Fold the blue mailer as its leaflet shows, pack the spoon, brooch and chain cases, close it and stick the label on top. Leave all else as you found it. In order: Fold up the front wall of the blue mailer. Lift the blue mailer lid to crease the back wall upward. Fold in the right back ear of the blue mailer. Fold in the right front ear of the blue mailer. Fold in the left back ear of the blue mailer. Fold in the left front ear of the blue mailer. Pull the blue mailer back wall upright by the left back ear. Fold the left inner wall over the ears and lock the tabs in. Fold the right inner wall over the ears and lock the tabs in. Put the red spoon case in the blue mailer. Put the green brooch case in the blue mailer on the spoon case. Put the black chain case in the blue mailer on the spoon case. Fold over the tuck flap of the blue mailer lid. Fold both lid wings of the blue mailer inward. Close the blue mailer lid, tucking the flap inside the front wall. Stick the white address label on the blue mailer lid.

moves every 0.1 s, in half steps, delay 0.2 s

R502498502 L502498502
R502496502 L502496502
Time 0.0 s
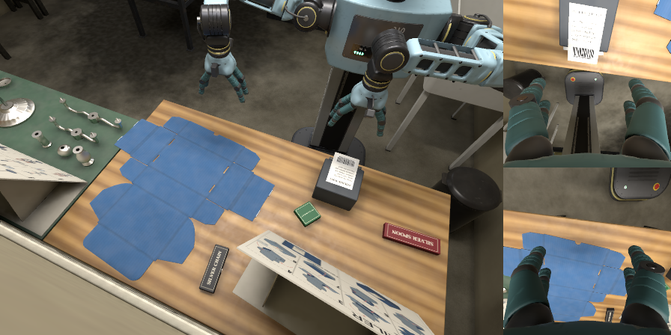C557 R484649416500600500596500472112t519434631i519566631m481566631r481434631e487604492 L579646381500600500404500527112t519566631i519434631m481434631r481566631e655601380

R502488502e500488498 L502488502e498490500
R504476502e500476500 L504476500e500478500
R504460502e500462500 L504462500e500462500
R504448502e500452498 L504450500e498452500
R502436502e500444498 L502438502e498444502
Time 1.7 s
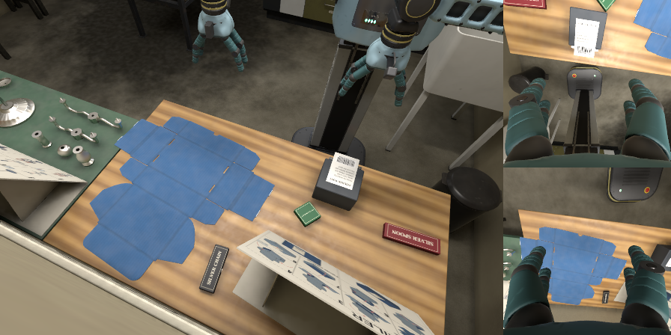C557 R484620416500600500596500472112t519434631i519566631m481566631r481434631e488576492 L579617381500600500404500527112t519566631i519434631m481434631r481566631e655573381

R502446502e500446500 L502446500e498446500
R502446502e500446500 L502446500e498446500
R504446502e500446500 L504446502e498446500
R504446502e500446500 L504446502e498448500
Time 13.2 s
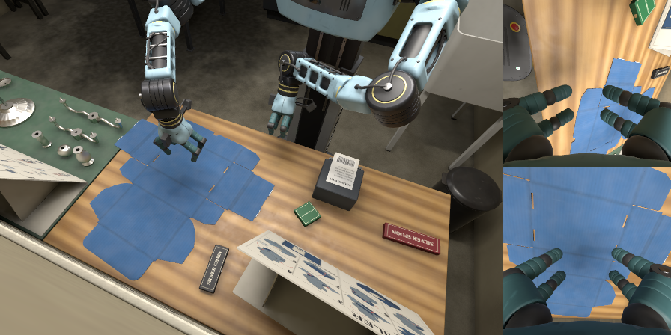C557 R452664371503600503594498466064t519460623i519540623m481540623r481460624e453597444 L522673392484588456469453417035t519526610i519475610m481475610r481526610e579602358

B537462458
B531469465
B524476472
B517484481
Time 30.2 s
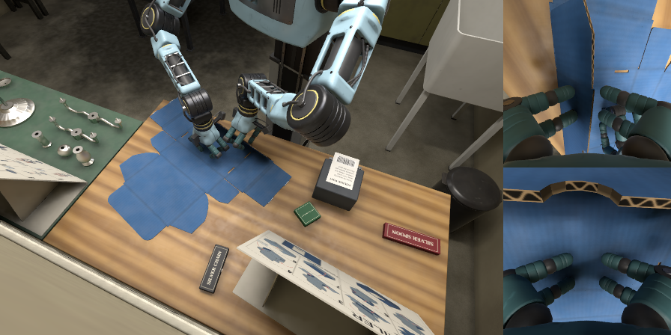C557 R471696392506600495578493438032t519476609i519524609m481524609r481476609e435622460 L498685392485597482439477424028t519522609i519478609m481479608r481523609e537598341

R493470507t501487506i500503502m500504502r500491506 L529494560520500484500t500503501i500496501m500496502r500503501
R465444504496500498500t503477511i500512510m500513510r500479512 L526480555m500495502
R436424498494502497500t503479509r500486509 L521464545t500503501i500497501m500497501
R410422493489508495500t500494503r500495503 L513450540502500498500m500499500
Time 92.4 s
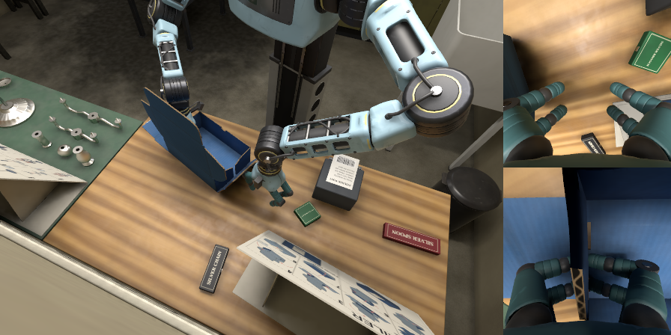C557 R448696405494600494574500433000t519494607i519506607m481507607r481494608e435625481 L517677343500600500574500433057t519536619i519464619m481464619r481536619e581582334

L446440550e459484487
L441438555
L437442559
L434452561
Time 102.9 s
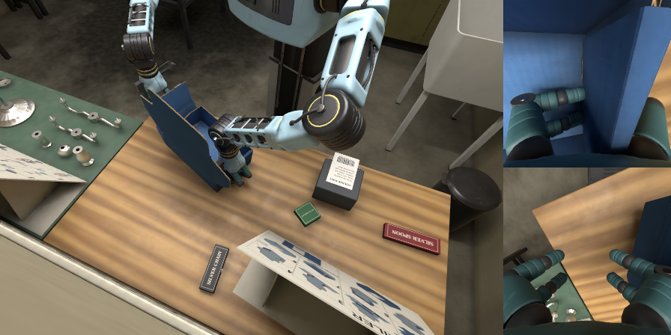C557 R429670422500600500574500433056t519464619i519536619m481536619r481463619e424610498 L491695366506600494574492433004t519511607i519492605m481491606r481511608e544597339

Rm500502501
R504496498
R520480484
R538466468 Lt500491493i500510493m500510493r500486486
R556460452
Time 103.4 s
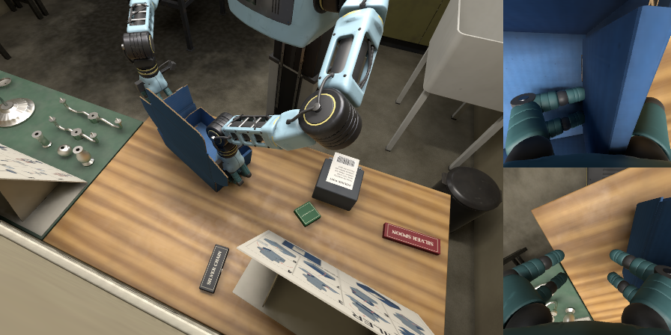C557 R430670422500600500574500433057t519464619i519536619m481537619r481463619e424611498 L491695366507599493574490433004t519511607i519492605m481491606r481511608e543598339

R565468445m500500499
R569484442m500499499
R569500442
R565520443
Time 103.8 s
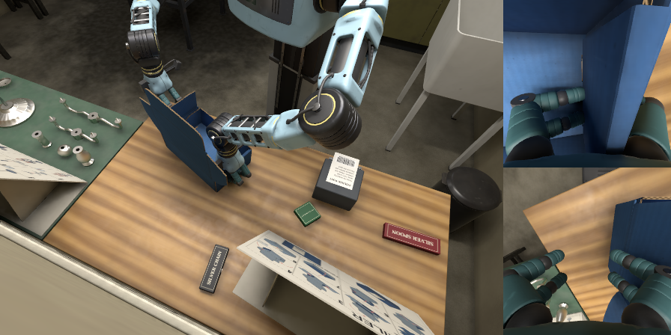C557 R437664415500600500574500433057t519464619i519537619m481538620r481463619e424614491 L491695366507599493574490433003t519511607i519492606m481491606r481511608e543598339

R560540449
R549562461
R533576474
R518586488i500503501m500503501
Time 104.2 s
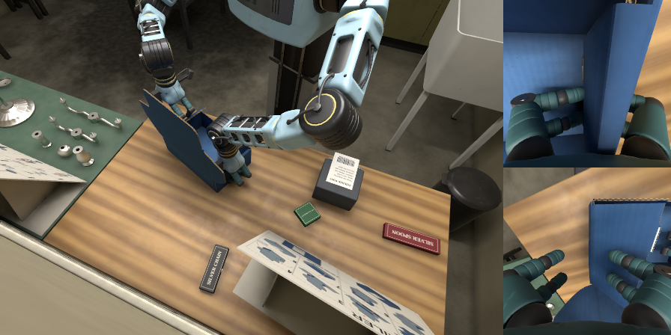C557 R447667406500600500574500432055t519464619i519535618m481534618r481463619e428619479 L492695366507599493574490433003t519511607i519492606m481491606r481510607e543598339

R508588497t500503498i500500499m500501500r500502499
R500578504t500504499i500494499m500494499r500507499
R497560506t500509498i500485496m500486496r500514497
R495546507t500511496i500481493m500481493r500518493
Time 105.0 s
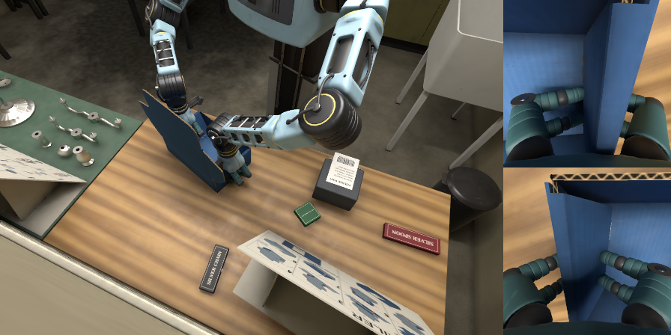C557 R450689403500600500574500433032t519474615i519522614m481522614r481474615e434625477 L491695366508599493574489433003t519511607i519492606m481491606r481510607e543598339

R498514504t500508491i500492491m500492491r500511489
Rt500510494i500489493m500489493r500514492
R500506504t500507498i500492497m500492497r500510496
R498504504t500501500i500498500m500498500r500503500 Lt500492493i500510494m500510494r500486486
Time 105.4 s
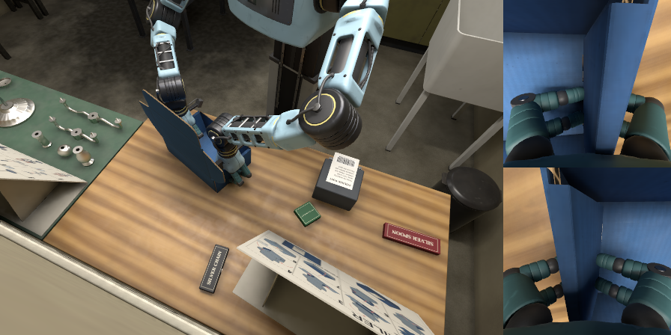C557 R449692404500600500574500432021t519480608i519517607m481517607r481480608e434625478 L492695366508599493574490433003t519511607i519492606m481491606r481510607e543598339

R497504506t500500501i500501502m500501502r500500501
R495506505t500503498i500497499m500497499r500504498
R495506507t500506496i500492496m500492496r500509495
R493506509t500510494i500486492m500487492r500515491
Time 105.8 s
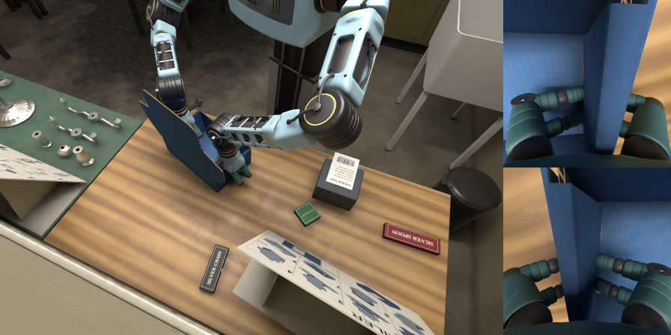C557 R449692404500600500574500433020t519481608i519516607m481516607r481481608e434625478 L492695366507599493574490433003t519511607i519491606m481491606r481510607e543598339

R491506511t500511493i500484489m500484489r500516488 L500500502502500502500t500494495i500508495m500508495r500489490
Rm500485490r500516489 L502498500507500509500t500498499i500503499m500503499r500496497
R493508507t500507495i500489493m500489493r500512491 L504496498514502516500t500501500i500499500m500499500r500501500
R497508506t500505498i500494500m500494500r500508498 L504498498512502516500t500503500i500497500m500497500r500503500
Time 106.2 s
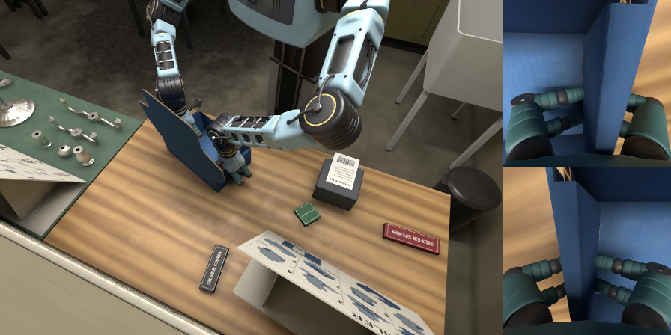C557 R449693405500600500574500433012t519485607i519513605m481513605r481485606e434625479 L492695366507599493574490433003t519511607i519491606m481491606r481510607e543598339

R497512506t500502499i500497502m500498502r500504500 L506502497
R495520505t500500501i500500503m500500503r500502502 L504510498504500504500t500501500
R495526505t500499501i500501502m500501502r500500502 L502516498
R497528506t500498502i500501502m500501502r500499503 L502520498
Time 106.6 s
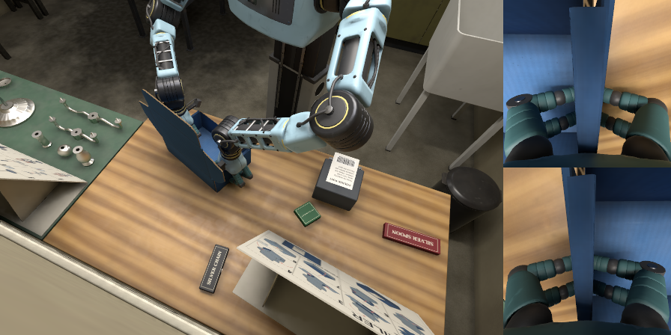C557 R448693406500600500574500433004t519488606i519509604m481509604r481489605e434625480 L492695366500600499574499433010t519514607i519487607m481487607r481513607e548597338

R498524504i500501501m500501501r500498502 L502524498i500502499m500501499
Rt500498501i500501501m500501501 Lm500502499
Rt500498502i500505503m500505503r500497502 L504524498
Ri500506503m500506503
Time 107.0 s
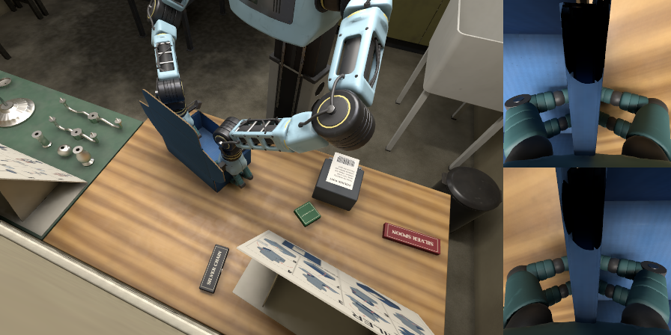C557 R448696406500600500574500433008t519487607i519511607m481511607r481487608e434625479 L491696366499600500574501433010t519514607i519487606m481487607r481514607e548597338

Rt500499501i500504502m500504502r500498501 Li500502499
hold
hold
R498502498 L498502498500500500500
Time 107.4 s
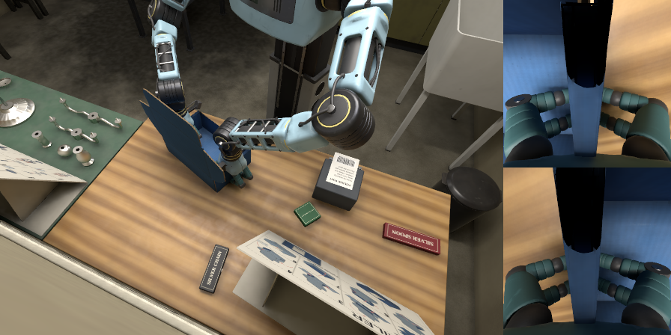C557 R448696406500600500574500433015t519485609i519516609m481516609r481484609e435625479 L491696366499600500574501433010t519514607i519488606m481488606r481514607e548598338

hold
hold
Li500502499
hold
R498508500 L500508498
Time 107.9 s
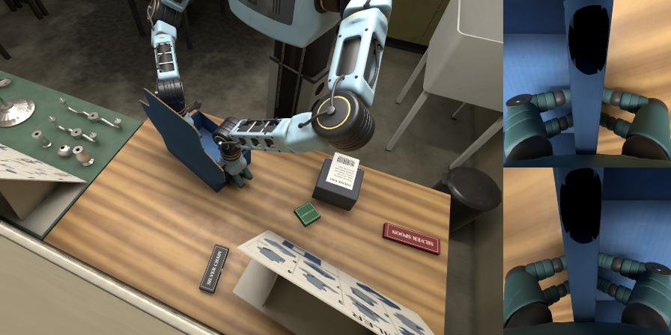C557 R448695406500600500574500433015t519485609i519516609m481516609r481484609e434625479 L491695366499600500574501433009t519514607i519488606m481488607r481514607e548598338

R496516502 L502520496500500498500
R493524505 L504530496500500496500
R493524505 L506530497
hold
L504530496
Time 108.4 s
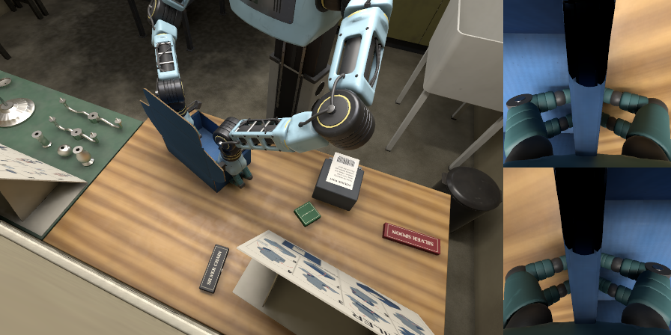C557 R448696406499600499574500433015t519485609i519516609m481516609r481484609e435625479 L491696366499600500574501433009t519514607i519489606m481488606r481514607e548598338

hold
R496524504
Rt500498500i500502500m500502500r500498500 Lt500502500i500499499m500499500r500502500
R496516504t500490500i500509500m500509500r500491500 L504522496t500510501i500488501m500488501r500510501
R496504504t500491500 L504510496t500510502i500485503m500485503r500510502
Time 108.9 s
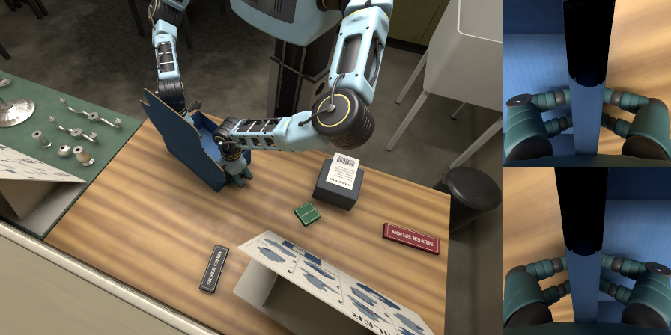C557 R447696406499600500574501433015t519485609i519516609m481516609r481484609e435625479 L491696366499600500574500433009t519514607i519489606m481488606r481514607e547598338

R494494501500500498500 L502500496t500508502
R496484502t500499500i500502500m500502500 L502490496t500502501i500495502m500496502
R500454504t500498501i500503501m500503501r500497501 L504456500t500503502i500497502m500497502r500504502
R507418505 L507416509i500498502m500498502
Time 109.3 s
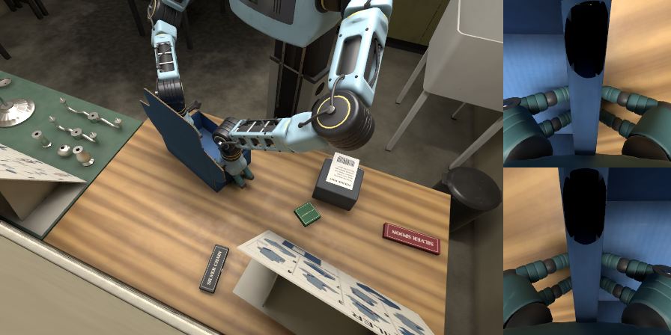C557 R447695406499600501574501433032t519476609i519524610m481524609r481476609e434625479 L491695366500600500574500433031t519523609i519476608m481476609r481523609e548598338

R510392515t500498501i500502501m500502501 L515388508500506500500e529440475
R507384527t500499501r500499501 L522386499500518500500e535436476
R493394545 L528410485500530500500e541440479
R474412565 L532438472500540500500
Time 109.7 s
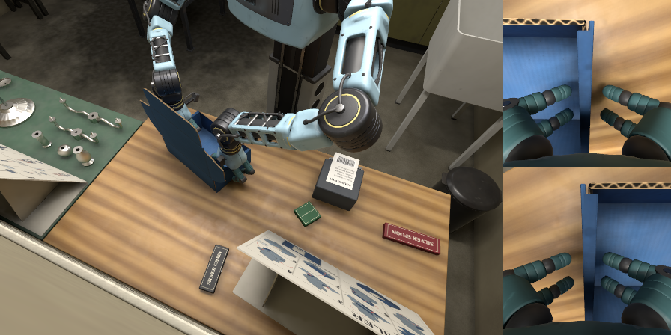C557 R447685406500600500574500433036t519474610i519526610m481526610r481474610e432623481 L492685366500600500574500432036t519526611i519474610m481474611r481526611e551593335

R463434576 L535464464500544498500
R461448576 L535478460500546498500
R466460568 L535484460500548498500
R471466559 L535486460500548500500
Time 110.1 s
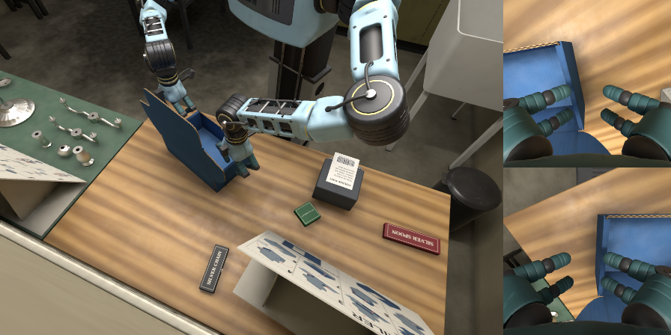C557 R445670415500600499574500433037t519473611i519526611m481526611r481474611e427617490 L497672362500600500559500419036t519526611i519474611m481473611r481526611e559584332

R479478542 L535486460500548500500
R489488525 L535486458500548500500
L535486458500548500500
L535486458500546500500
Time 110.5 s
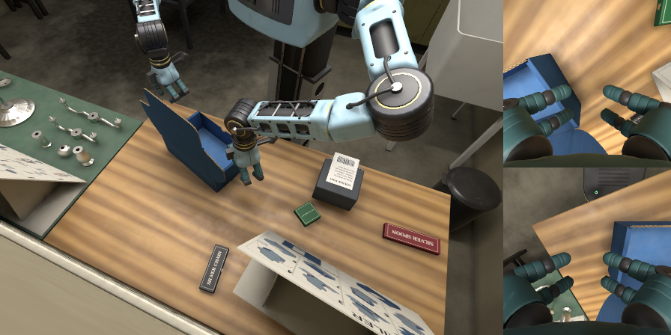C557 R440664425500600500574500433037t519473611i519526611m481526611r481474611e423609500 L502670355500600500535500406036t519526611i519474611m481473611r481526611e566580331

L535486458500546500500
L535486460500548500500
L535486460500548500500
L535486460500548500500e533484508
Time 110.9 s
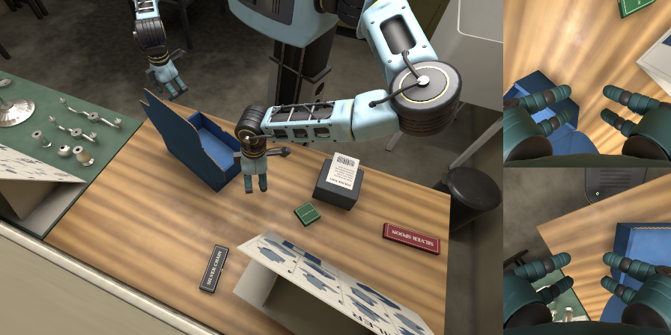C557 R439663426500600500574500433037t519473611i519526611m481526611r481474611e423608501 L508667348500600501509501400036t519526611i519474611m481473611r481526611e574578332

L535486458500548500500
L535486458498548500500
L535488460498548500500
L535486460498546500500
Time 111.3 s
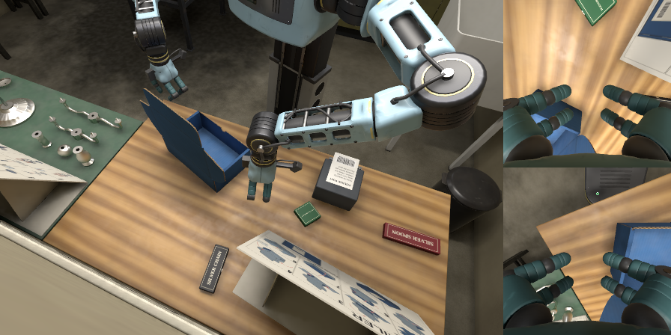C557 R439663426500600500574500433037t519473611i519526611m481526611r481474611e423608501 L513665341500600501481501402036t519526611i519474611m481473611r481526611e581575333

L533486458500546500500
L533486460500546500500
L526490469500536500500
L516492482500522500500
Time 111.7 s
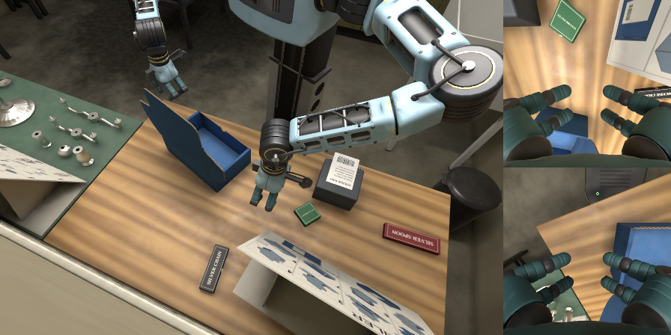C557 R439663426500600500574500433037t519473611i519526611m481526611r481474611e423608501 L519663334500600500456500410036t519526611i519474611m481473611r481526611e587574335

hold
L502498500
hold
hold
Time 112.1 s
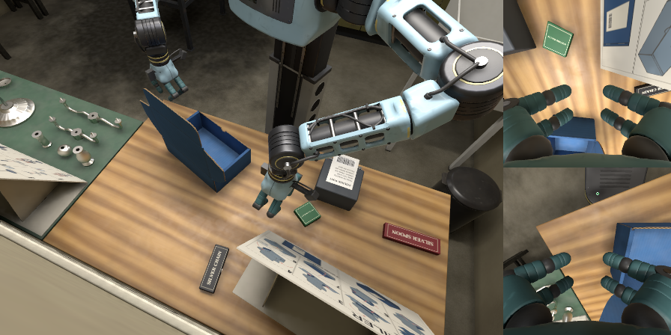C557 R439663426500600500574500433037t519473611i519526611m481526611r481474611e423608501 L522662329500600501442501419036t519526611i519474611m481473611r481526611e591573336

Lt500501501i500499501m500499501r500501501
Lt500507508i500493508m500493508r500507508
Lt500520517i500480517m500480517r500520517
Lt500532518i500468519m500468519r500532519
Lt500530511i500472513m500472513r500528513
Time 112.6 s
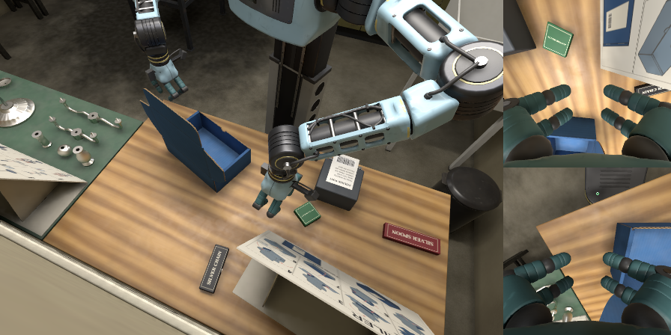C557 R439663426500600500574500433037t519473611i519526611m481526611r481474611e423608501 L522662330500600501442501419041t519528613i519472613m481472613r481528613e590573336

Lm500483505r500517505
Lt500508500i500489500m500489500r500511500
hold
hold
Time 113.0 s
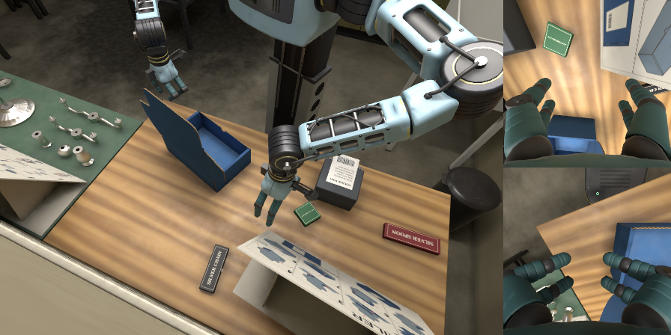C557 R439663426500600500574500433037t519473611i519526611m481526611r481474611e423608501 L522662330500600501442501419107t519564631i519440632m481440632r481560632e590573336

Rt500499501i500501501m500501501r500499501
Rt500493508i500507508m500507508r500493508
Rt500481517i500520518m500520518r500480518
Rt500469518i500532519m500532519r500468519
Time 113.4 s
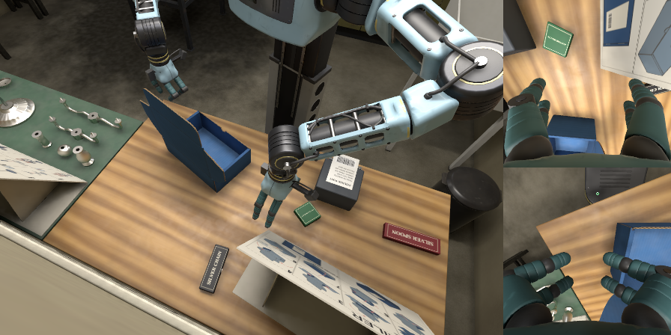C557 R439663426500600500574500433038t519472612i519527611m481527611r481473612e423608501 L522662330500600501442501419112t519566631i519434631m481434631r481566631e590573336

Rt500470511i500528513m500528513r500472513
Ri500517505m500517505r500483505
Rt500492500i500511500m500511500r500489500
hold
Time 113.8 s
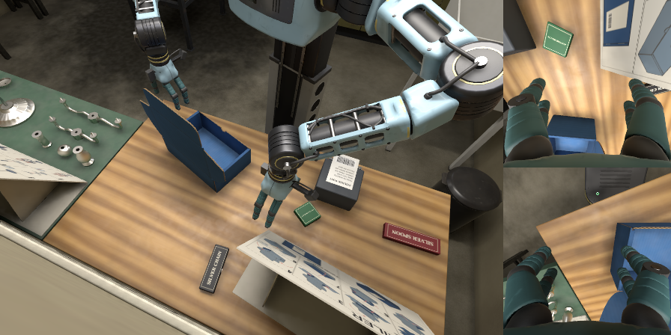C557 R439663426500600500574500433104t519438631i519558632m481558631r481442632e423608501 L522662330500600501442501419112t519566631i519434631m481433631r481566631e590573336

hold
B500501501
B497508505
B494519512
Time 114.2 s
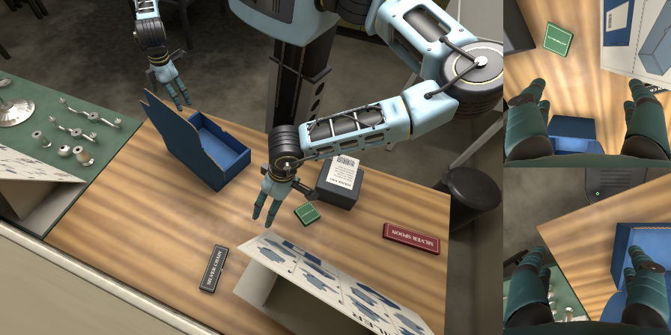C557 R439663426500600500574500433112t519434631i519566631m481566631r481434631e423608501 L522662330500600501442501419112t519566631i519434631m481433631r481566631e590573336

B489531519
B486541526
L510502497500500500500 B482550532
B480556536
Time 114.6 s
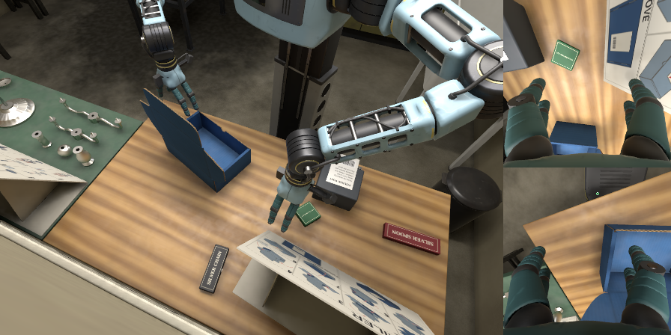C557 R448663419501600500577500436112t519434631i519566631m481566631r481434631e429608495 L535661326501600501445501416112t519566631i519434631m481433631r481566631e601573335

B479560538
B478561539
B478559538
B480555535
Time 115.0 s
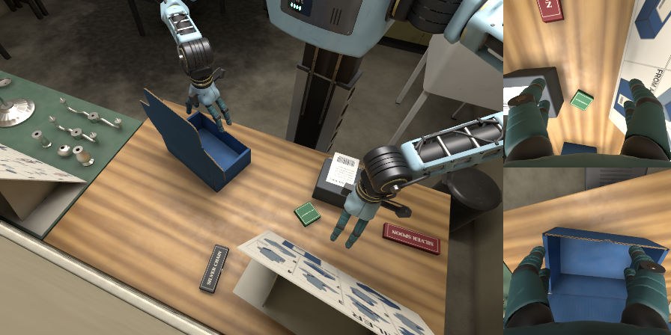C557 R476663401500600500583500444112t519434631i519566631m481566631r481434631e447608475 L572662317501600501454501411112t519566631i519434631m481433631r481566631e634573333

B483549531
B486541526
B489531520
B493520513
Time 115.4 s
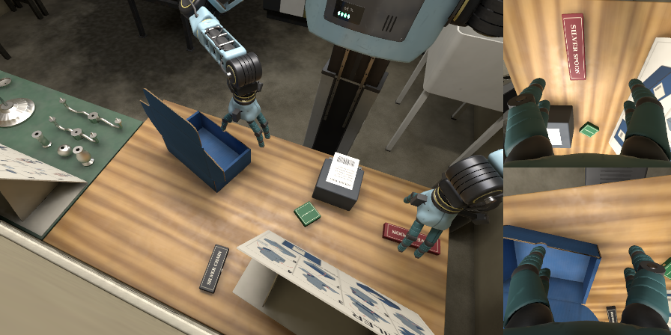C557 R504663386500600500588500453112t519434631i519566631m481566631r481434631e468608457 L608662312500600501463501407112t519566631i519434631m481433631r481566631e668573335

hold
hold
hold
hold
